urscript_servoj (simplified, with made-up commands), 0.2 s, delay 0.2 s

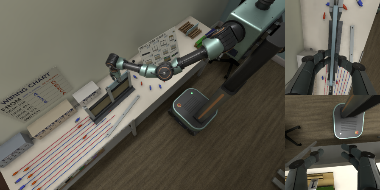R joints -49 9 120 9 -74 -85, 131 -255 84, -5 4 -100, 2 100 4, 45, tips 0 -31 145, 12 30 146, -12 30 146. L joints 31 49 50 42 -89 -25, 487 651 264, 6 0 -100, -100 -6 -6, 2, tips 0 10 145, 12 -8 146, -12 -9 146. Torso joints 878. Base. Camera -88 930 1271, 32 -30 -90, -68 -73 0
right: servoj([-0.8481, 0.1527, 2.1019, 0.1533, -1.2971, -1.4856])
right: rq_move(165)
right: set_thumb([0.000, -0.031, 0.145])
right: set_index([0.012, 0.030, 0.146])
right: set_middle([-0.012, 0.030, 0.146])
left: servoj([0.5441, 0.8520, 0.8668, 0.7304, -1.5480, -0.4449])
left: rq_move(251)
left: set_thumb([0.000, 0.010, 0.145])
left: set_index([0.012, -0.008, 0.146])
left: set_middle([-0.012, -0.009, 0.146])
set_torso([0.878])
set_base([0.000, 0.000, 0.0000])

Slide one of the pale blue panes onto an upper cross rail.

right: rq_move(164)
right: set_thumb([0.000, -0.032, 0.145])
right: set_index([0.012, 0.031, 0.146])
right: set_middle([-0.012, 0.031, 0.146])
left: servoj([0.5497, 0.8358, 0.8331, 0.7148, -1.5189, -0.4586])
left: rq_move(255)
left: set_thumb([0.000, 0.006, 0.143])
left: set_index([0.012, -0.004, 0.144])
left: set_middle([-0.012, -0.005, 0.144])
